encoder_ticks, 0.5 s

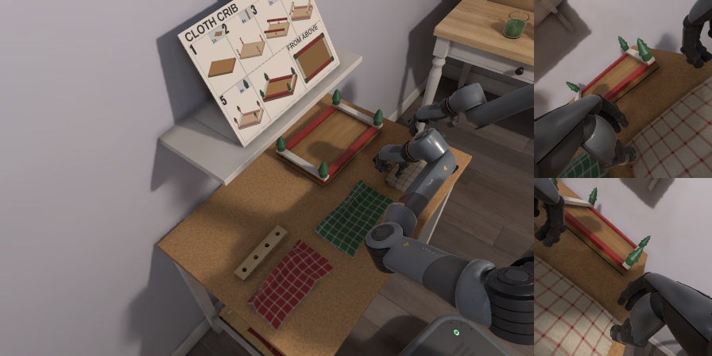R joints 79 79 -113 104 48 -21 62, 609 -310 45, -3 0 -100, 98 21 -3, 35, tips 16 21 124, 26 73 124, 6 73 124, -13 41 66. L joints 57 12 -72 83 22 -86 90, 573 -109 44, -4 -1 -100, -99 -15 4, 35, tips 17 -21 124, 26 -73 125, 6 -73 125, -13 -41 67. Torso joints 644. Base. Camera 106 648 1058, 54 -33 -77, -61 -78 -9
2947,2949,767,3231,2596,1806,2759,35,16,21,124,26,73,124,6,73,124,-13,41,66,2700,2187,1230,2995,2303,1069,3067,35,17,-21,124,26,-73,125,6,-73,125,-13,-41,67,644,0,0,2048

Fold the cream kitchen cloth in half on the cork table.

2948,2942,767,3222,2602,1807,2755,36,17,21,123,26,73,124,6,73,125,-13,41,66,2702,2186,1235,2985,2309,1077,3061,35,17,-21,124,26,-73,125,6,-73,125,-13,-41,67,644,0,0,2048
